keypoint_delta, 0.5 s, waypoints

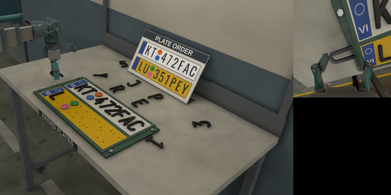R -382 667 1291, 0 100 0, 38 0 -93, 77. Camera 710, 4 51 86, 100 -7 0

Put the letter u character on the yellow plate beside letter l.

R539499415457501439546499555
